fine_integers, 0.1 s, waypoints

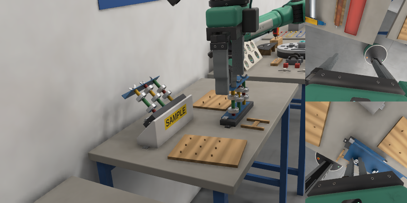R 583 -271 178, 0 0 -100, 61 -79 0, 14. L 393 579 453, 0 0 -100, 0 -100 0, 110. Base. Camera 264 1134 611, 43 -84 -32, -90 -43 -10
58312,-27130,17786,29735,10121,10,1395,39255,57941,45288,31407,-4,-41,11000,0,0,0

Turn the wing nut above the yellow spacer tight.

58172,-27145,17782,31397,-211,-12,18,39220,57945,45302,31411,-3,-8,11000,-3,3,8
